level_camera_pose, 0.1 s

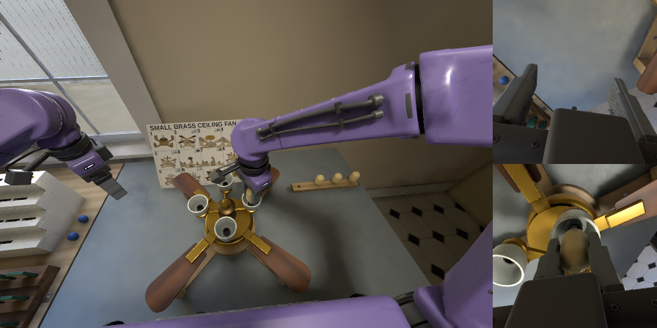R 16 416 254, 0 100 0, 57 0 -82, 30. L -359 362 251, 0 100 0, 78 0 -63, 81. Base. Camera 672, 0 75 67, 100 0 0
R504604314500600500557500418030 L410590313500600500578500437081 B500500500

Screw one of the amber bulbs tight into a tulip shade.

R504604314500600500519500402000
